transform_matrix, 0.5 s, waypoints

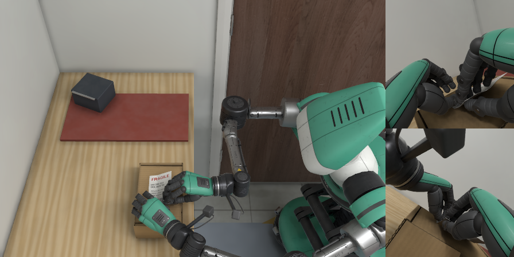R 758 -2 920, 80 -14 -58, 58 -10 81, 0, tips 15 40 124, 21 51 125, 5 51 125, -13 49 122, -28 49 109. L 813 -23 914, 16 -77 -62, -57 44 -69, 10, tips 16 -35 123, 21 -61 125, 4 -60 126, -13 -61 122, -28 -63 109. Base. Camera 885 689 2024, -19 -64 -75, -96 28 0
right matrix: 0.172 0.575 0.800 0.758 0.985 -0.100 -0.140 -0.002 0.000 0.812 -0.584 0.920; gripper: 0.000; thumb: 0.015 0.040 0.124; index: 0.021 0.051 0.125; middle: 0.005 0.051 0.125; ring: -0.013 0.049 0.122; little: -0.028 0.049 0.109
left matrix: -0.809 -0.567 0.155 0.813 -0.458 0.444 -0.770 -0.023 0.367 -0.694 -0.619 0.914; gripper: 0.010; thumb: 0.016 -0.035 0.123; index: 0.021 -0.061 0.125; middle: 0.004 -0.060 0.126; ring: -0.013 -0.061 0.122; little: -0.028 -0.063 0.109
base: 0.000 0.000 0.000

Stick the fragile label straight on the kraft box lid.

right matrix: 0.206 0.572 0.794 0.759 0.979 -0.120 -0.168 0.000 -0.001 0.811 -0.585 0.918; thumb: 0.018 0.051 0.120; index: 0.020 0.045 0.123; middle: 0.004 0.049 0.125; ring: -0.012 0.047 0.121
left matrix: -0.808 -0.569 0.155 0.813 -0.460 0.445 -0.768 -0.023 0.368 -0.692 -0.621 0.912; gripper: 0.020; thumb: 0.013 -0.025 0.126; index: 0.021 -0.060 0.126
